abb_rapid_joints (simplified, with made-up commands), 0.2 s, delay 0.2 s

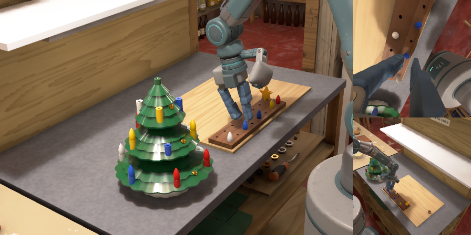R joints -4 21 119 -6 54 -102, 425 9 70, -24 -10 -97, -91 -32 26, 20. Torso joints 163. Camera -447 890 690, 72 -53 -45, -61 -79 -6
MoveAbsJ [-4.1,20.9,119.2,-5.5,54.1,-101.7], v10, fine, tool0;
g_MoveTo 20.4;
Set_torso [162.6];

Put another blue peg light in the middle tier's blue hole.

MoveAbsJ [-4.3,21.4,119.4,-5.5,53.5,-101.5], v10, fine, tool0;
